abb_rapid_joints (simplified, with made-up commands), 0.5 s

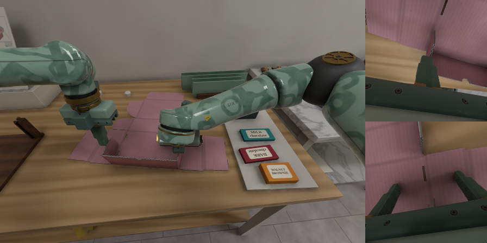R joints 114 17 -108 112 -146 97 -99, 534 -53 818, 46 -7 -89, -17 -99 -1, 105. L joints 129 35 -114 101 142 -97 79, 520 170 891, -12 3 -99, -15 -99 -1, 0. Torso joints 183. Base. Head -8 44. Camera 226 -19 1220, 71 -10 -69, -14 -99 -1
T_ROB_R: MoveAbsJ [113.6,17.2,-108.4,112.4,-146.2,96.7,-99.1], v10, fine, tool0;
T_ROB_R: g_MoveTo 105.0;
T_ROB_L: MoveAbsJ [129.4,35.4,-114.3,101.0,141.5,-97.4,79.5], v10, fine, tool0;
T_ROB_L: g_MoveTo 0.0;
Set_torso [182.6];
Set_base [0.0,0.0,0.0];
Set_head [-8.2,43.6];

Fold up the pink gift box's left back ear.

T_ROB_R: MoveAbsJ [112.8,16.8,-110.4,113.1,-149.8,96.0,-96.8], v20, fine, tool0;
T_ROB_R: g_MoveTo 104.8;
T_ROB_L: MoveAbsJ [121.0,33.6,-110.2,79.2,133.8,-96.7,62.7], v300, fine, tool0;
T_ROB_L: g_MoveTo 0.3;
